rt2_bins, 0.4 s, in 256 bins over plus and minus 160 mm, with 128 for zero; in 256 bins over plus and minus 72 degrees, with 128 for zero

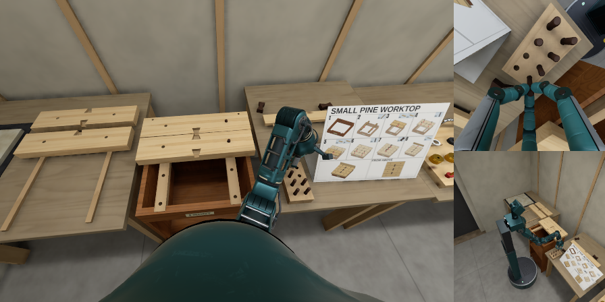R 471 -266 97, 0 0 -100, -21 98 0, 5, tips 0 -9 151, 10 6 152, -10 6 151. Base. Camera 102 -4 698, 58 -3 -82, -6 -100 0

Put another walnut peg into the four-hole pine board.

0 147 142 179 128 128 136 220 128 128 128 128 128 128 128 128 128 128 128 128
